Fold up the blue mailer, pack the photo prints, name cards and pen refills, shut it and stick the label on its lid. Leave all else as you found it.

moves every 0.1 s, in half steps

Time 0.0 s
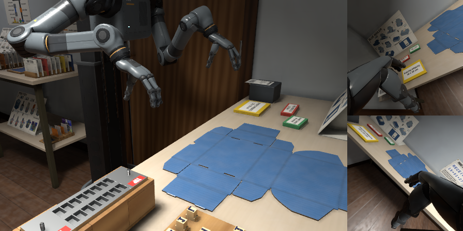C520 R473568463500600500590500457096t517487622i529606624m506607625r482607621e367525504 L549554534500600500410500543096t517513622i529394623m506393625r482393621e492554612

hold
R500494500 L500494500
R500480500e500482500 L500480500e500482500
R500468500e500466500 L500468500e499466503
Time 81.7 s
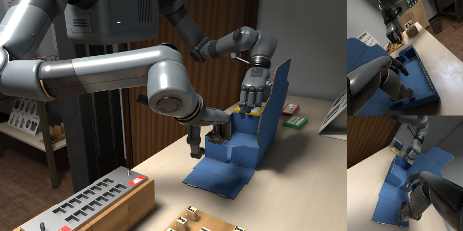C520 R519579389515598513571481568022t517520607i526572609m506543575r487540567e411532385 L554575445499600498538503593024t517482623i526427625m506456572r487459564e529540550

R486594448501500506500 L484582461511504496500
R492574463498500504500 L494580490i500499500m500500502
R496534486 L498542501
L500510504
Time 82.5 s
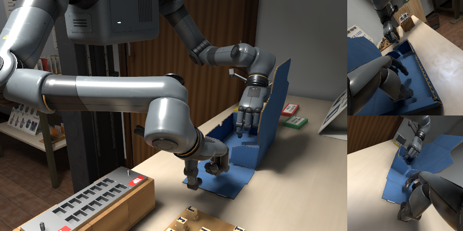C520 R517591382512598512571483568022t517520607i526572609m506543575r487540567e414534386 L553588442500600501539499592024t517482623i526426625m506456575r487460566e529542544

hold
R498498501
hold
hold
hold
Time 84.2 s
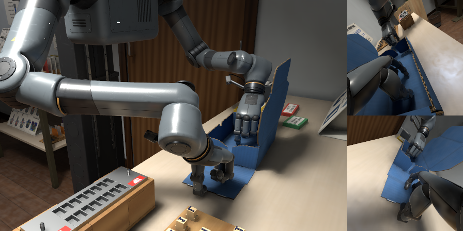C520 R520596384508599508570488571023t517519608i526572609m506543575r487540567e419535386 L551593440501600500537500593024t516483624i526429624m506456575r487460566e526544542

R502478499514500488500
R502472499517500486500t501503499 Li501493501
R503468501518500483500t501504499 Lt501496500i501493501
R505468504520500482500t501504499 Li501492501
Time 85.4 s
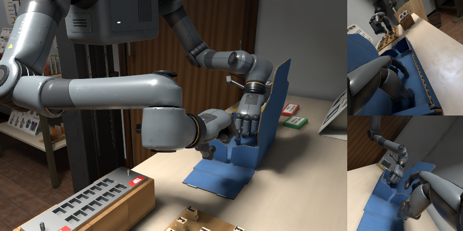C520 R526573394540582541557442558019t518522607i526572609m506543575r487540567e415540392 L551593441500600499537500593023t517481623i526427625m506456575r487460566e526544543

R533482550t499498500
R537490552502500499500
R534500552 Li501490501
R531506547
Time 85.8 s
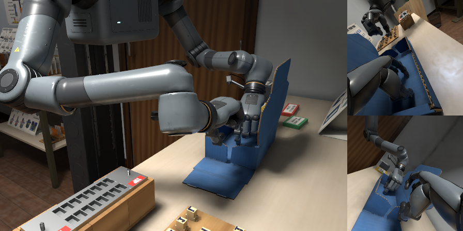C520 R532570404541581542557441558021t518521608i526572609m506543575r487540567e418542394 L551593441500600500537500593023t517481623i526426625m506456575r487460566e526544543

R529510543
R525510536
R516506521 Li501490502
R504496502498502501500
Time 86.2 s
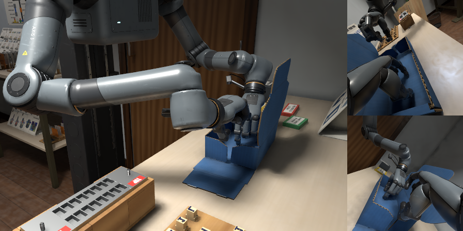C520 R538572413541581542557441558021t517520608i526572609m506543575r487540567e421543396 L551593441500600499537500593023t517481623i526426625m506456575r487460566e526544543

R487460489494508506500
R469426479489516513500 Lt501498500
R453436455487520517500
R442470432488522516500 Li501488501
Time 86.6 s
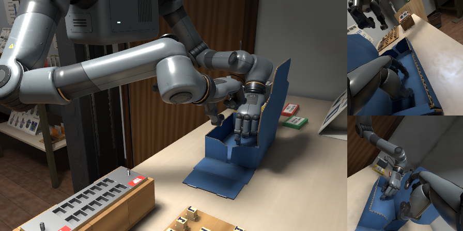C520 R532560408538587532567450556021t517520608i526572609m506543575r487540567e412538391 L551593441500600499537501593022t517480623i526427625m506456575r487460566e526544543

R439500415492522514500
R439516410492520514500
R439522410493518511500 Lt501499500i501488500
R438524409493520511500 Li501487500
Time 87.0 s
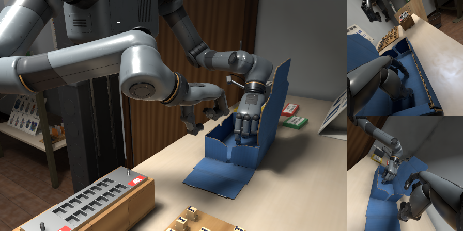C520 R518562390534592521579460547021t517520608i526572609m506543575r487540567e399532391 L551593441500600499537501593022t517480623i526427625m506456575r487460566e526544543

R438524409494520510500
R442522416497518506500 Lt501499501
R464516445499512503500 Lt501500501i501491501
Li501492501
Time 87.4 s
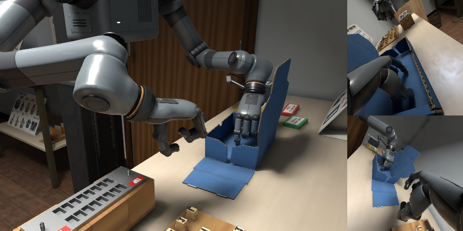C520 R505566374532594514586465537021t517520608i526572609m506543575r487540567e391529393 L551593440500600499537500593026t517481624i526421625m506456575r487460566e526544543

Lt500496500i500503500
Lt500490498i499511498m500500497r500500498
Lt501485497i499516497r500500497
Lt501486497i499514497m500500497r500500497
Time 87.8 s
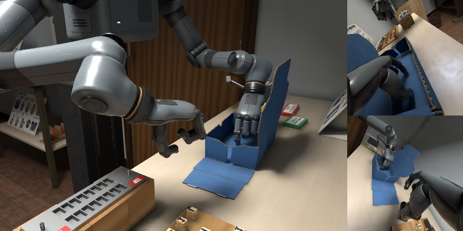C520 R505566373532594514586465537021t517520608i526572609m506543575r487540567e391529393 L551593440501600500537500593021t517480624i526430624m506456573r487460565e526544542

R505504497 Lt501490498i500505499m500500497r500500497
Lt500503500i501491502m500500503r500500503
Lt500504501
Lt500504501i501491502
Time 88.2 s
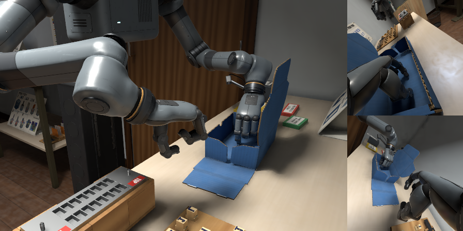C520 R506566373532594514586465537021t517520608i526572609m506543575r487540567e392529392 L551593440501600501537499593020t517481623i525433623m506456574r487460565e526544542

Li501491502
Li501491502
R512518505498492504500 Li501490502
R527548510493478508500 Li501489502
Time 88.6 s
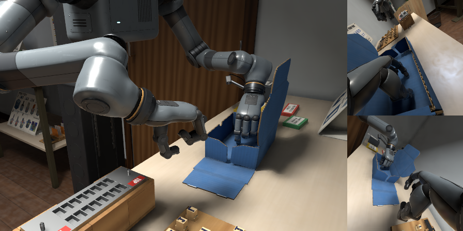C520 R506567373531594514586466538021t517520608i526572609m506543575r487540567e393529392 L551593440501600500537500593022t517482623i526431624m506456575r487460566e526544542

R538570515491470512500 Li501488502
R542578517492466514500 Li501488501
R542578517492466514500 Li501487501
R540576518491466512500 Li501487501
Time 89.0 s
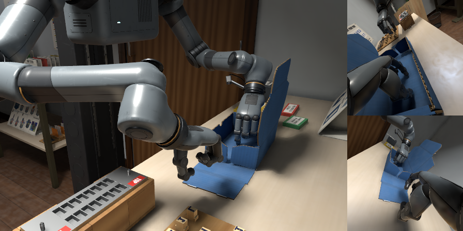C520 R514584378518597514576477561021t517520608i526572609m506543575r487540567e408532386 L551593440500600499537500593023t517482623i526428625m506456575r487460566e526544543

R531558514492474509500 Li501488501
R517528506 Lt500502501
R504506500499498503500
Lt500502501
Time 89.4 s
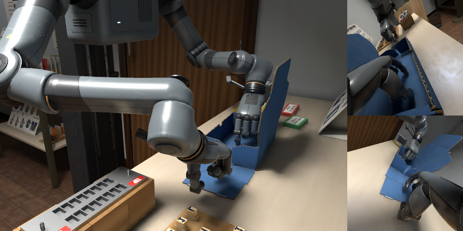C520 R518591380512598513569483570021t517520608i526572609m506543575r487540567e417533385 L551593440500600499537500593025t517481624i526423625m506456575r487460566e526544543

hold
R503512501
R505528504498500501500 Li500494501
R506536506497500502500 Li500495501
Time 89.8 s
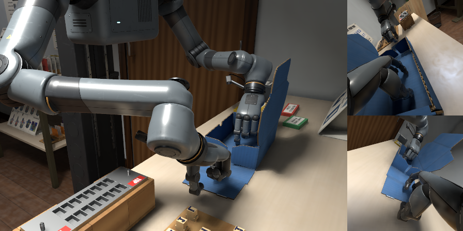C520 R518594380512599512569483570021t517520608i526572609m506543575r487540567e417534385 L551593440501600500537500593026t517482624i526423625m506456575r487460566e526544542

R505528504 Li500496501
R506516506
R510510513 Li500496500
R514508520 Li500497500
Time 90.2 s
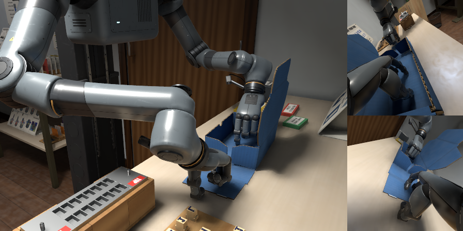C520 R519597382511599510569485570021t517521607i526572609m506543575r487540567e418535386 L551593440500600499537501593026t517482624i526423626m506456575r487460566e526544542

R515508522
R512508516 Lt500500499i500498500
Rt500500501
R508504509t500501501
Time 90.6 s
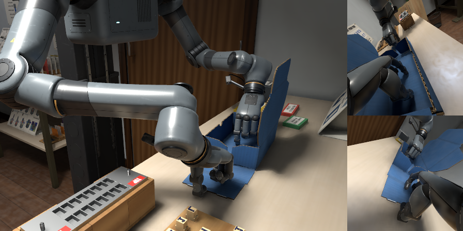C520 R520596383511599510570485570023t517519607i526572609m506543575r487540567e419536386 L551593440501600499537500593027t517484623i526424625m506456575r487460566e526544542

R506496506 L501520506t501498500i500498501
R504486502507500496500t500502500 Lt501497500
R503476501513500490500t501503499 Li500499501
R504470502519500485500t501504499 Lt501497500
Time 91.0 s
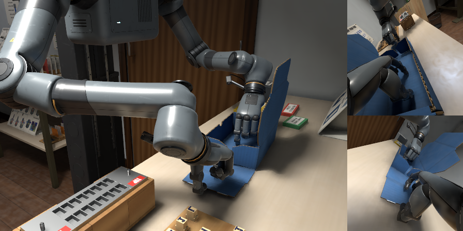C520 R520593384514598514569480570024t517518609i526572609m506543575r487540567e418535386 L551593440500600499537501593027t517483623i526424625m506456575r487460566e526544543

R505468504521500481500 L499520503
R506466506521500481500t501505498 Li500501500
R508464509521500481500t501506498
R510462513523500480500 Lt501496501
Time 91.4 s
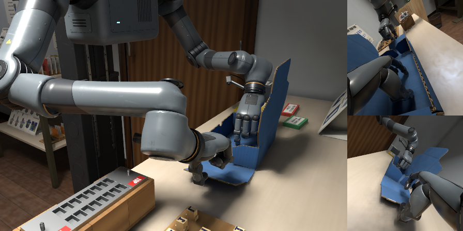C520 R521587384525593526565464567024t517518608i526572609m506543575r487540567e416537388 L551593440500600499537501593027t517483623i526424625m506456575r487460566e526544542

R512460516523500480500t501506499 Li500501500
R517460525520500482500 Lt501495500
R523460535515500487500 Lt501495500
R526462538511500491500t500498501e500504504 Li500502500
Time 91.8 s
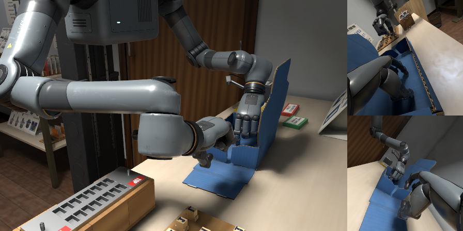C520 R524576390538583540558445559018t518524607i526572609m506543575r487540567e415539391 L551593440500600499537500593026t517483624i526424625m506456575r487460566e526544542

R529466543506500494500t499497501
R532476548502500496500 Li500503500
R534486552 Lt501495499
R535496553t500499500 Lt501494499i500504500
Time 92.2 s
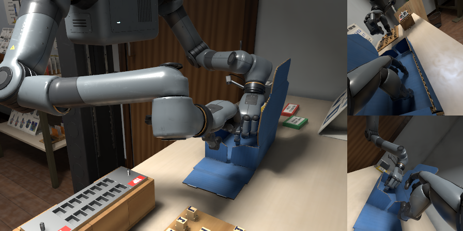C520 R530571399541581542557442558020t517521608i526572609m506543575r487540567e417540392 L551593440500600500537500593026t517483624i526424625m506456575r487460566e526544542

R534502552
R531508547 Li500504499
R528510541 Li500505499
R521510529 Lt501494499
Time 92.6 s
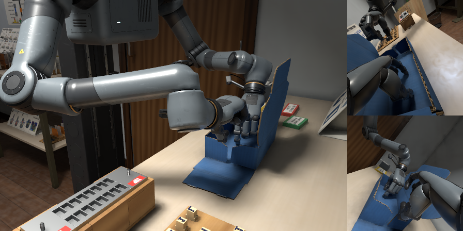C520 R537572411541581542557441558021t517521608i526572609m506543575r487540567e421542395 L551593440500600499537500593025t517482624i526425625m506456575r487460566e526544542

R510506513 Lt501494499
R496480498498504504500
R479436487492512509500
R461424469487518514500 Lt501493500
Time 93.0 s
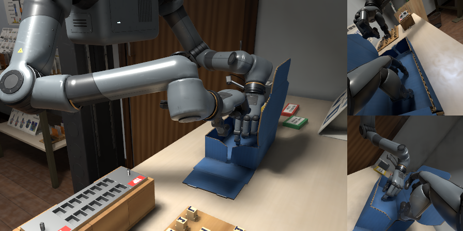C520 R536566412540584538561445557021t517521608i526572609m506543575r487540567e417541393 L551593440500600499537500593025t517483623i526426625m506456575r487460566e526544542

R447452445488520516500
R440486424490522515500
R438510413490522515500 Li500504500
R439520410492520514500 Lt501493499
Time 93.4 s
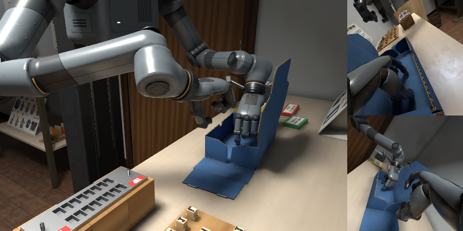C520 R525560399536590526573456551021t517521608i526572609m506543575r487540567e403533389 L551593440500600500537500593025t517482624i526426625m506456575r487460566e526544542

R439524410493520511500
R439524410494520510500
R440524412495520507500
R453520430499516505500
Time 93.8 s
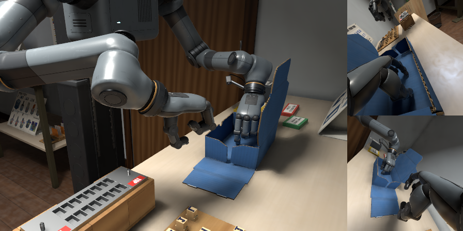C520 R509565378532594515585465540021t517521608i526572609m506543575r487540567e393528391 L551593440500600499537501593023t517480623i526427625m506456575r487460566e526544542

R477512465
Lt501495500
hold
Li500502500
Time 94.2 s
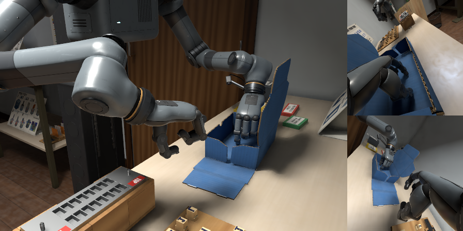C520 R506566373531594514586465537021t517521608i526572609m506543575r487540567e391528392 L551593440500600499537501593022t517480623i526427625m506456575r487460566e526544542

Lt501496500
R505506501498498501500 Lt501497500
R518532508496486505500 Li500501500
R534562515493472511500 Lt501498500i500501501
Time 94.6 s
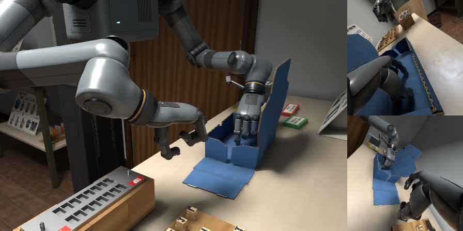C520 R507569374530594514585467541021t517521608i526572609m506543575r487540567e393528391 L551593440500600499537501593022t517479623i526427625m506456575r487460566e526544542

R542576517492466514500
R542576517491466512500
R540576518491466512500 Lt500499500
R538570517491470512500
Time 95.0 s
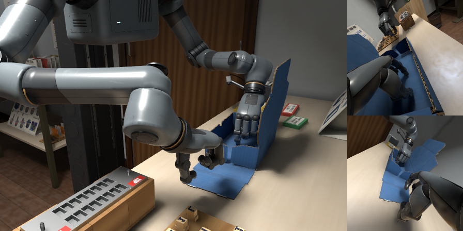C520 R514584378518597514576477561021t517521608i526572609m506543575r487540567e410532385 L551593440500600499537501593022t517480624i526427625m506456575r487460566e526544542

R525542511493482508500 Li500499500
R509516504
Lt501500500
R502500499500500500500 Li500499500
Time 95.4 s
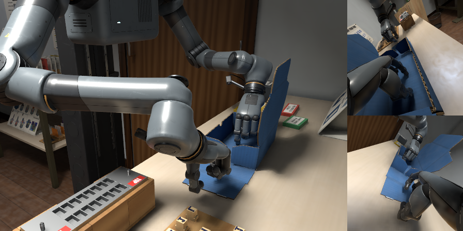C520 R518591380512598513569483570021t517521608i526572609m506543575r487540567e416533384 L551593440500600499537501593022t517480623i526427625m506456575r487460566e526544542

Lt500501501
R503504498 Li500498500
R503518501498500501500 Lt500501500
R505532501 Lt500502500
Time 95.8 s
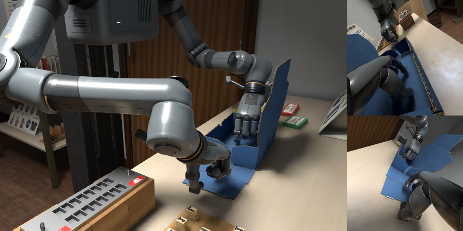C520 R518592380512599512569483570021t517521608i526572609m506543575r487540567e417533384 L551593440500600499537500593021t517479624i526427625m506456575r487460566e526544542

R506532503499502503500 Li500498500
R507524505 Lt500502500
R509512511 Lt500503500
R510508517500500500500
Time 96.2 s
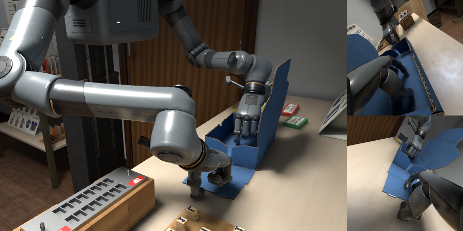C520 R519596381511599511570484570021t517521607i526572609m506543575r487540567e418534385 L551593440501600499537500593022t517480623i526427624m506456575r487460566e526544542

R514508520 Lt500503501
R513508518 Lt500503501i500497501
R508508514
R506506510t500500501 Lt500504501
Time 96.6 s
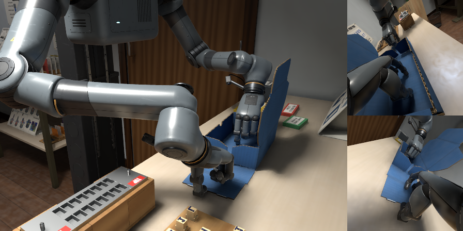C520 R520596383511599510570485570022t517519607i526572609m506543575r487540567e419535386 L551593440501600500537500593022t517481623i526428625m506456575r487460566e526544542

R506500506 L502520508i500496501
R504492502503500498500t501501500 Li500495501
R503480501508500493500t501502500
R501472502515500487500t501503499 Lt500505501
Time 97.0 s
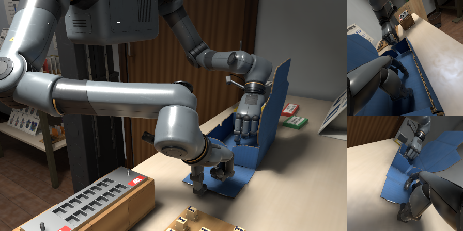C520 R521594384513598513569482570023t517518609i526572609m506543575r487540567e418535386 L551593440500600499537500593022t517480624i526427625m506456575r487460566e526544542

R502468503520500482500 L500520504i501495501
R503468505521500481500t501504499
R507466508521500481500t501504499 Lt500506501
R509462511521500481500 Lt500506500
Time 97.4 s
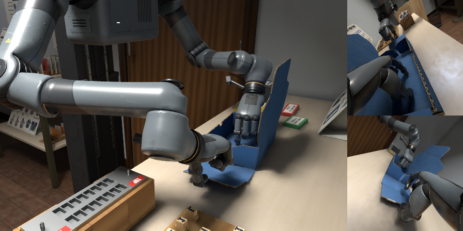C520 R521588384524594524566466567023t517518608i526572609m506543575r487540567e416536387 L551593440500600500537500593022t517480624i526427625m506456575r487460566e526544542

R511460515521500481500t501505498
R514460520521500481500 Lt500507500i501494501
R520460530518500483500t501505499
R523460535514500488500t500500501 Li501493500
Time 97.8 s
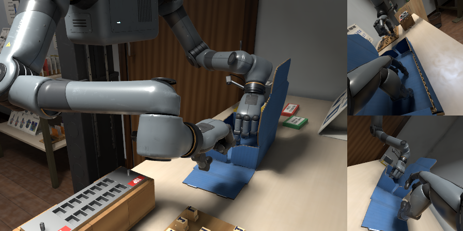C520 R524578389538584538559446560019t518523606i526572609m506543575r487540567e415538390 L551593440500600499537501593023t517481623i526427625m506456575r487460566e526544542

R527464540508500493500t500498501
R531472547505500497500 Lt499507501
R534480552t500498500e509504504
R535490553e512504505
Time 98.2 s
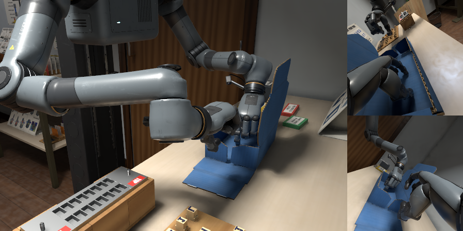C520 R530571399541581542557441557021t518521607i526572609m506543575r487540567e416540392 L551593440500600500537500593024t517481623i526424625m506456575r487460566e526544542

R535500553e516508507 Li500496501
R534506552
R530508545 Li500497501
R525510536 Lt499507500
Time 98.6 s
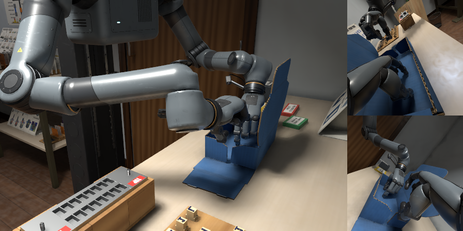C520 R537571410541581542557441557021t518520607i526572609m506543575r487540567e420542394 L551593440500600499537500593024t517481624i526424625m506456575r487460566e526544542

R516508521
R505498504498502501500 Li500497501
R487458494494508506500
R469424483489516513500 Li500497501
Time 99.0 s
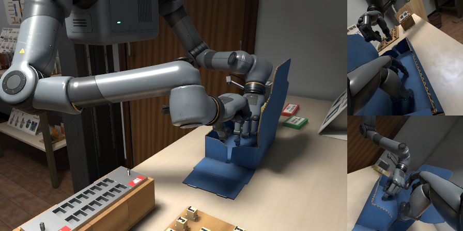C520 R537568412540583539560444557021t518520607i526572609m506543575r487540567e419541393 L551593439500600499537501593025t517483623i526425625m506456575r487460566e526544542

R453434458487520514500 L501520509
R443470433488520516500 Lt499505501i500497500
R440500417490520515500 Li500498500
R440516412492520514500 Lt499504501i500499500
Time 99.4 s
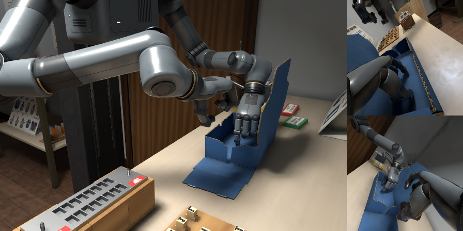C520 R527560402536589527572455552021t518520607i526572609m506543575r487540567e405533389 L551593440500600499537501593027t517483624i526424625m506456575r487460566e526544542

R437522411493520511500 Lt500503501
R438522413493520511500
R437524411494520510500 Lt500502500
R444524419497518506500 Li500501500
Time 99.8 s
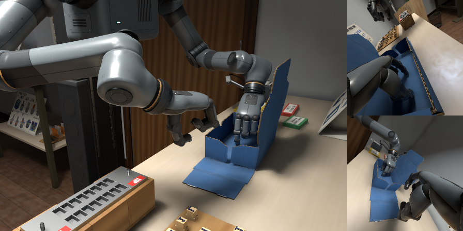C520 R511564380532593516584464541021t518520607i526572609m506543575r487540567e394528390 L551593440501600499537500593027t517483624i526424625m506456575r487460566e526544542

R466516448498512504500 Lt500502500
R489506481 Lt500501500
hold
hold
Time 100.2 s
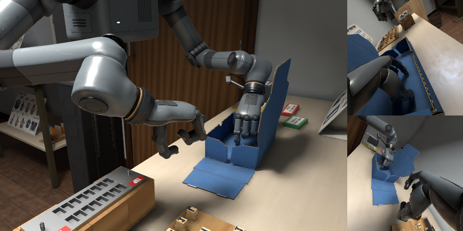C520 R506566373531594514586466537021t518520607i526572609m506543575r487540567e390527391 L551593440500600499537501593027t517484624i526424625m506456575r487460566e526544542

Lt500499500
Li500502500
R511516503499494503500
R525544511495480507500 Lt500499500i500503500
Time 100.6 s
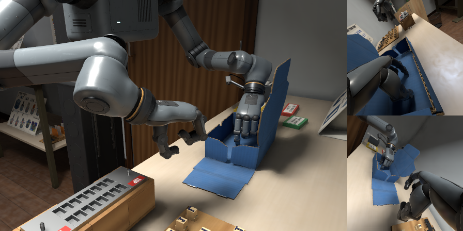C520 R506568373530594514586467539021t518520607i526572609m506543575r487540567e392527391 L551593440500600499537501593027t516483624i526424625m506456575r487460566e526544542

R536564514493472511500 Lt500498500
R538570515493468511500
R537570516493468511500
R535568517491470512500 Li500504499
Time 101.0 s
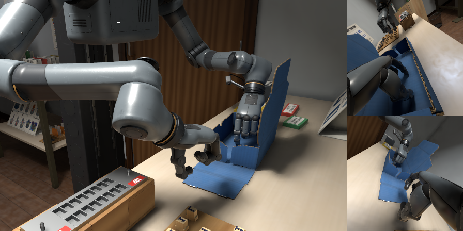C520 R512580376521597515579474556021t518520607i526572609m506543575r487540567e406530385 L551593440500600499537501593027t516483624i526424625m506456575r487460566e526544542

R532568516489474513500 Lt501497500
R524564514487484514500 Li500505499
R515554510489492513500 Lt501497500
R508536507 Li500503500
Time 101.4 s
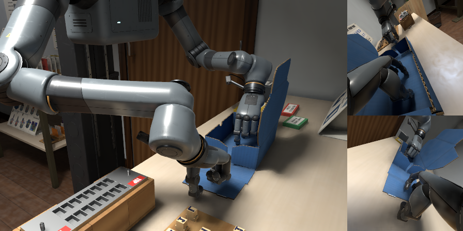C520 R518596380508599509570488570021t518520607i526572609m506543575r487540567e418533384 L551593440501600500537500593025t516483623i526426624m506456575r487460566e526544542

R504518502 Lt501496500
hold
R501508502500500500500
Li500503500
